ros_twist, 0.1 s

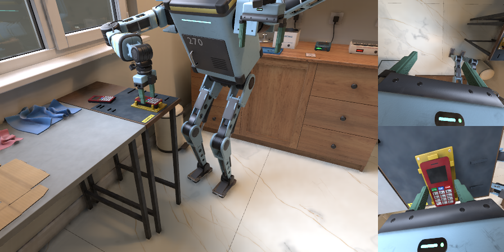R 437 -74 804, 0 1 -100, -98 -22 0, 64. L 366 415 1094, 0 0 -100, 0 -100 0, 110. Base. Camera 1106 766 1288, -64 -56 -52, -65 76 -3

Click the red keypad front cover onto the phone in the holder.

right_twist: {linear: {x: 0.001, y: 0.001, z: 0.080}, angular: {x: 0.00, y: 0.00, z: 0.00}}
right_gripper: {position: 0.064}
left_twist: {linear: {x: 0.000, y: 0.000, z: 0.000}, angular: {x: 0.00, y: 0.00, z: 0.00}}
left_gripper: {position: 0.110}
cmd_vel: {linear: {x: 0.000, y: 0.000}, angular: {z: 0.00}}
